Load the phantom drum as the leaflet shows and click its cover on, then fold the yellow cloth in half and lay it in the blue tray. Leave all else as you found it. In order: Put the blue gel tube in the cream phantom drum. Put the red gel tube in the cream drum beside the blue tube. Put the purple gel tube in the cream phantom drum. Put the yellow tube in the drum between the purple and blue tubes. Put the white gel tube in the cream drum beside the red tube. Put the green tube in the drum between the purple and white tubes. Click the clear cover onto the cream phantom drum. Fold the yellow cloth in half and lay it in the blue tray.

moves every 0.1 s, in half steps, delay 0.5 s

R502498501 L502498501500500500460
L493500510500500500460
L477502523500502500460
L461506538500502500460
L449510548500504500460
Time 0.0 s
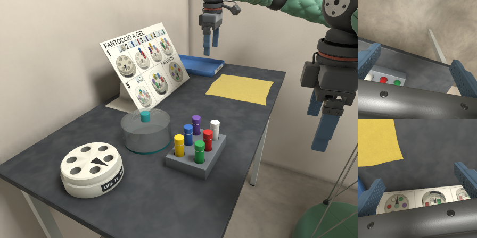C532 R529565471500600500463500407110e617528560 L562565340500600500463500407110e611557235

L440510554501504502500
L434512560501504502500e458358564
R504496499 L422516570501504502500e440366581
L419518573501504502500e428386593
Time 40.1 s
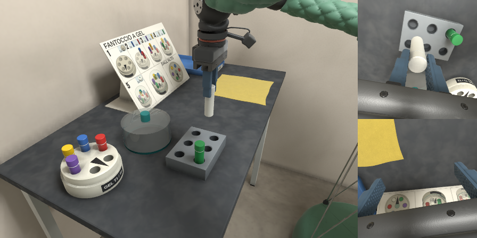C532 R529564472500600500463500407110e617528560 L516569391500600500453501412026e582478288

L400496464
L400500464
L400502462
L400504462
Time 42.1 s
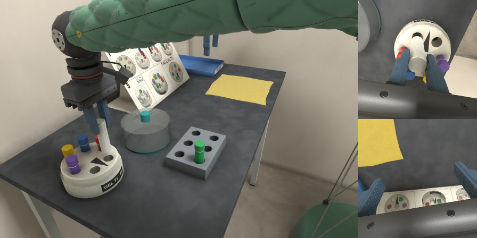C532 R529565471501600500463500407110e617528560 L451583367500600500453500412026e559498304

L502536501500500500513
L504520499
L504504501
hold
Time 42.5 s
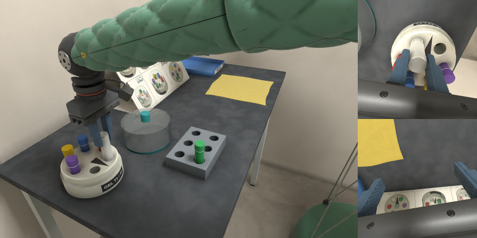C532 R529564471500600500463500407110e617527560 L451591367500600500453500412026e558500304

hold
hold
L502496499
hold
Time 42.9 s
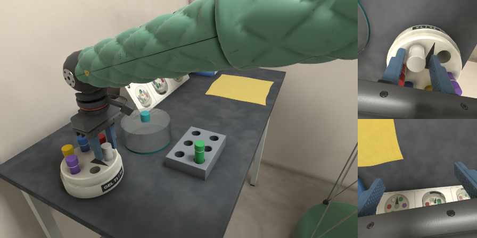C532 R529565471500600500463500407110e617527560 L451598367500600500453500412039e556504304

hold
hold
hold
hold
hold
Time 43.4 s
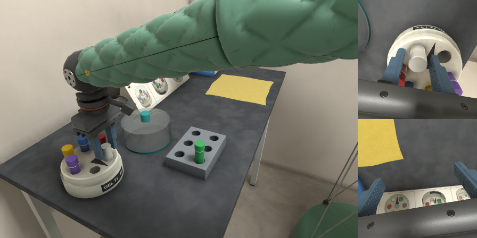C532 R529565471500600500463500407110e617527560 L451598367500600500453500412039e556504304

hold
L504476501
L506454500500500500508
L517432501
L535424500
L563440503
L588470504
L601490505
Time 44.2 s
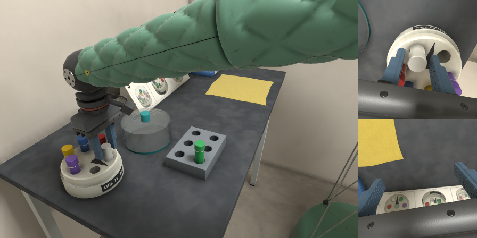C532 R529565471500600500463500407110e617528560 L451597367500600500453500412039e556503304

L603496504
L603498504
L601496505
L603498504
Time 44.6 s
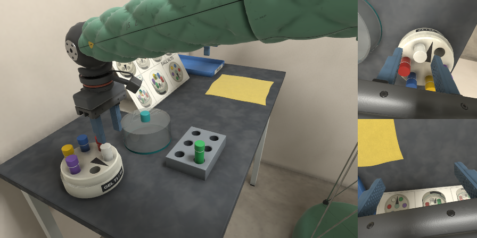C532 R529565471500600500463500407110e617527560 L458584367500600500453500412047e562497299

L604500506
L604504506
L593508505
L569516503
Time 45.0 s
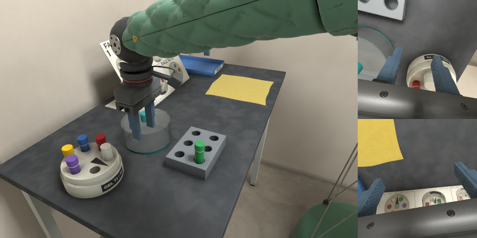C532 R529565471500600500463500407110e617528560 L479583368500600500453500412047e572493287

L544520502
L521514502
L509502502500500500500
hold
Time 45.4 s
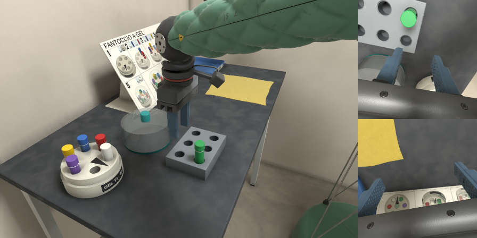C532 R529564471500600500463500407110e617528560 L503584369500600500453500412047e583492275

hold
L502508499
L500524500
L500536500
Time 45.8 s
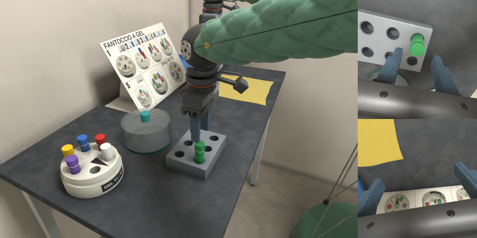C532 R529565471501600500463500407110e617528560 L511588369500600500453500412047e584493273

L501540502
L502538501
L502528501500500500476
L502516499
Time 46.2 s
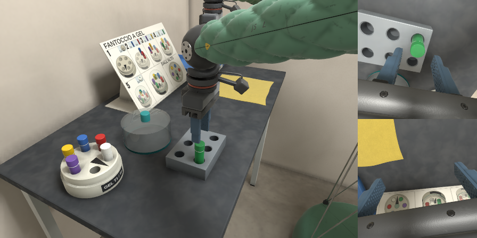C532 R529564471500600500463500407110e617528560 L511589369500600500453500412047e584493273

hold
hold
L502496501
hold
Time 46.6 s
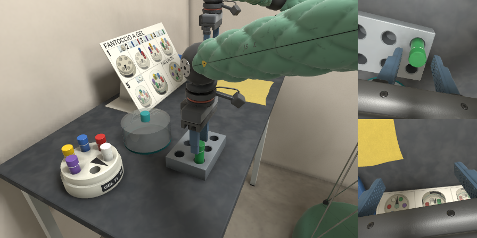C532 R529565471501600500463500407110e617528560 L510598369500600500453500412047e581496274

L502496501500500500496
hold
hold
L504474501
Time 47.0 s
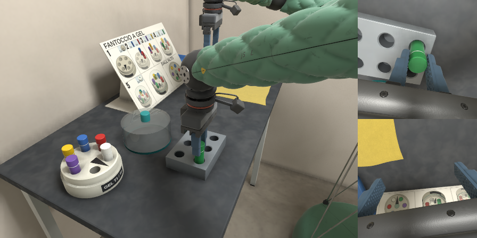C532 R529564471500600500463500407110e617528560 L510600369500600500453500412026e580496274

L504448501
L502418501
L502396499
L494390500
L479396498
L445428490
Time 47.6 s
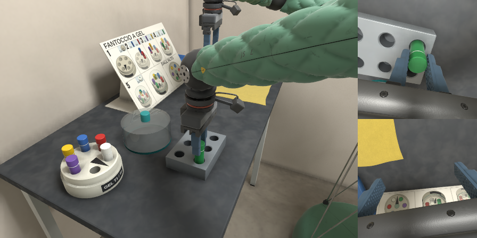C532 R529565471501600500463500407110e617528560 L510597369500600500453500412026e582495274

L412464481
L395488480
L390496479
L394496478499500502500
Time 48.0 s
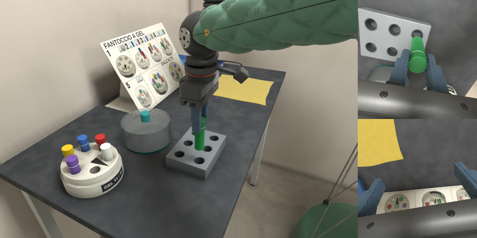C532 R529564471500600500463500407110e617528560 L509576369500600500453500412026e587489273

L394494478
L395496480
L392500478
L393506480
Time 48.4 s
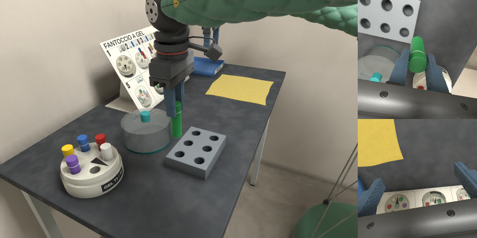C532 R528565471501600500463500407110e617528560 L490569365501600500453501412026e580488281

L401510480
L425516484
L452520491
L480512495
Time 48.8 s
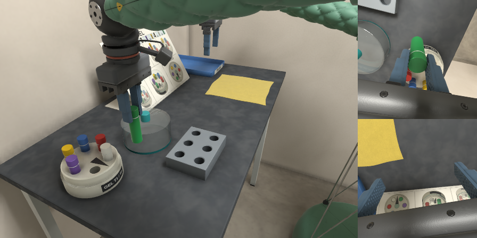C532 R529564471500600500463500407110e617528560 L466569360501600500453501412026e569491292

L498500499
hold
hold
hold
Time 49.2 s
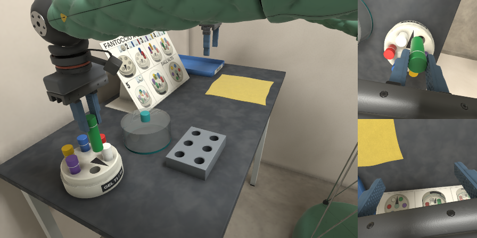C532 R528565471501600500463500407110e617528560 L447573357501600500453501412026e560497302

hold
L502498499
hold
hold
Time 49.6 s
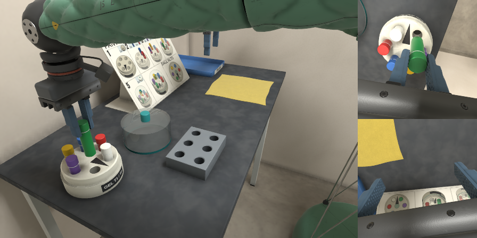C532 R529564471500600500463500407110e617527560 L445574356500600500453500412026e560497302

hold
L504512501
L504530501
L502542501
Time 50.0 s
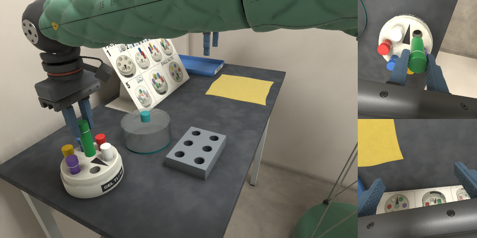C532 R529565471501600500463500407110e617528560 L445574356500600500453500412026e560498302

L502544501
L504540501
L504536501
L504538501
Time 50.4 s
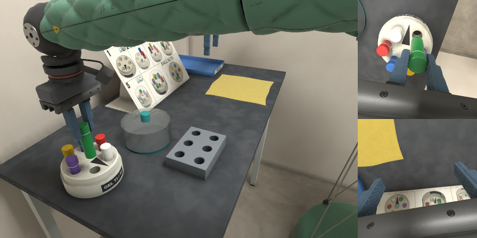C532 R529564471500600500463500407110e617527560 L445577356500600500453500412026e560498302

L504544501
L502544501
L502536499500500500513
L502518501
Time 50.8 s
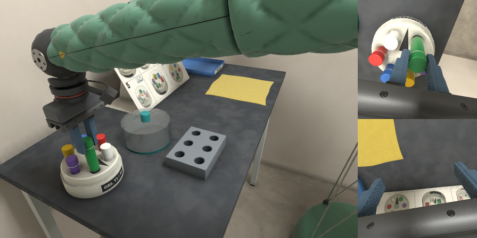C532 R529565471501600500463500407110e617528560 L445587356500600500453500412026e558502302

L504504501
hold
hold
hold
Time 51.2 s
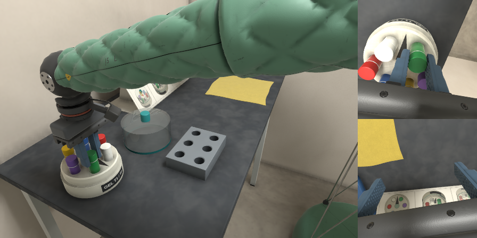C532 R529565471500600500463500407110e617528560 L445597356500600500453500412026e556506302

hold
hold
hold
hold
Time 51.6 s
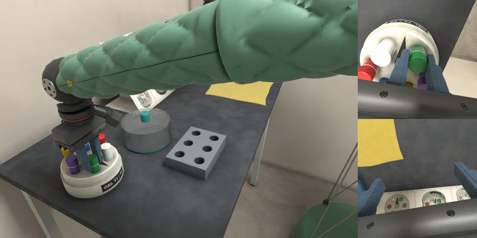C532 R529564471500600500463500407110e617527560 L445598356500600500453500412038e556507301

hold
L504494501
hold
hold
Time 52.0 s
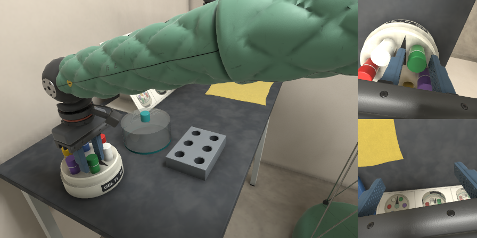C532 R529565471500600500463500407110e617528560 L445598356500600500453500412039e556507301

hold
L504474501
L505448503500500500512
L512424520
L524420541
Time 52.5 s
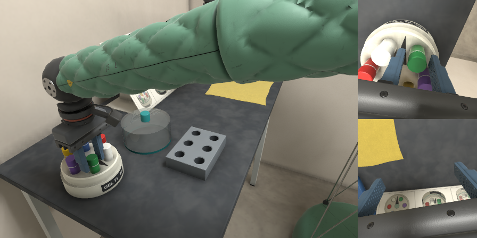C532 R529565471500600500463500407110e617528560 L445598356500600500453500412039e556507301

L538446568
L548476588e488478547
L552494597
L553496599
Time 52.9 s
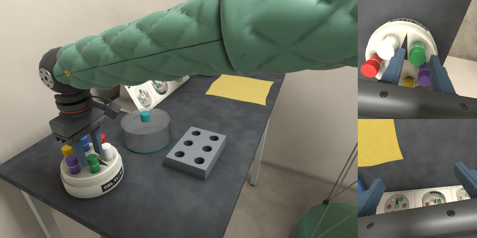C532 R529565471500600500463500407110e617527560 L446590358500600500453500412047e558503301

L552498596
L553498599
L555500599e477506550
L551504592e472522541
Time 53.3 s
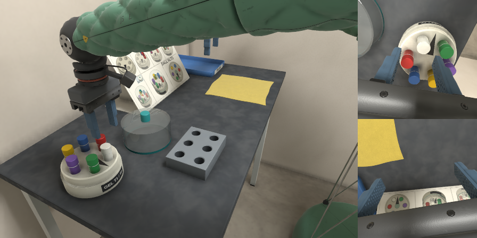C532 R529565472500600500463500407110e617527560 L455583375500600500453500412051e559495307

L538512570e473524539
L526516549e477518538
L515508525
hold
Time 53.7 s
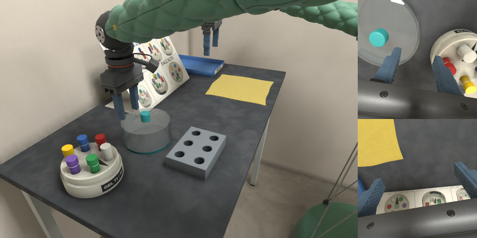C532 R529565471500600500463500407110e617527560 L464583393500600500453500412051e558492313

hold
hold
L502510501
L501526502
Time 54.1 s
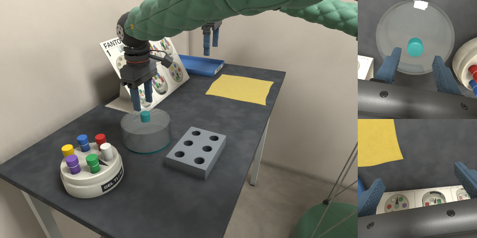C532 R529565471501600500463500407110e617527560 L471587407500600500453500412051e556493318

L500540500
L500546500
L502542499
L502532501501500502460
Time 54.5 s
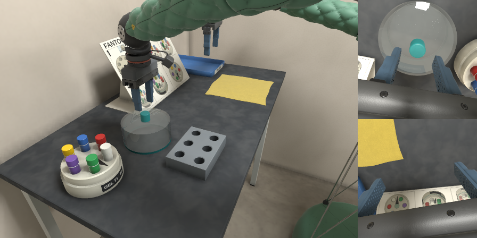C532 R529564471500600500463500407110e617527560 L472587407500600500453500412051e555493318

L504516501500500500460
L502504501500500500460
L502502501500500500460
L502502499500500500471
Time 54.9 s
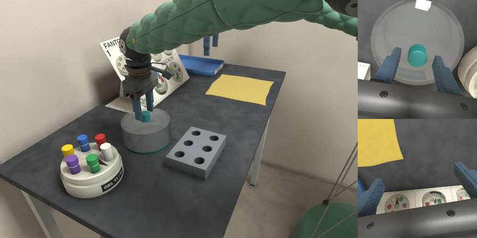C532 R529565471501600500463500407110e617527560 L471597407500600500453500412051e553497319

L502502499
hold
hold
hold
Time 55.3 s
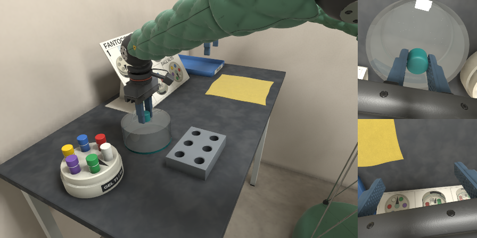C532 R529564472500600500463500407110e617527560 L471599408500600500453500412029e552498320

L502484499
L502460499
L499426498
L498400494
L491396482
L479404469
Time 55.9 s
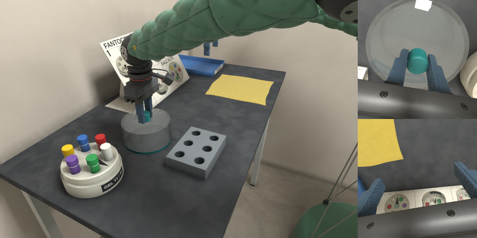C532 R529565471500600500463500407110e617527560 L471599408500600500453500412029e552498320

L464424452
L452442439
L445462430
L443474425
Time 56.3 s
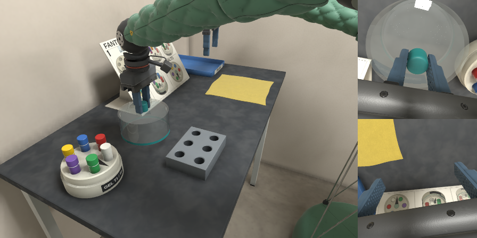C532 R529565471501600500463500407110e617527560 L470587406500600500453500412029e556493318

L443486423
L443492423
L443498425
L446500428
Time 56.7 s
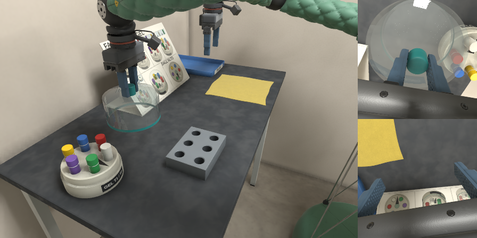C532 R529565471500600500463500407110e617527560 L463571397500600500453500412029e558491314

L459504443
L473504462
L489500482
hold
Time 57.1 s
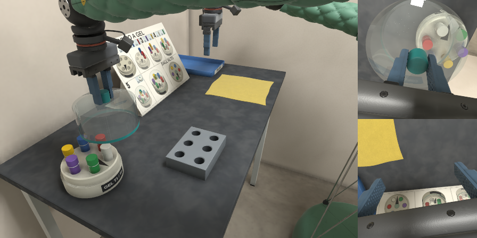C532 R529565471500600500463500407110e617527560 L449568380500600500453501412029e557495311

hold
hold
L502512501
L502532501
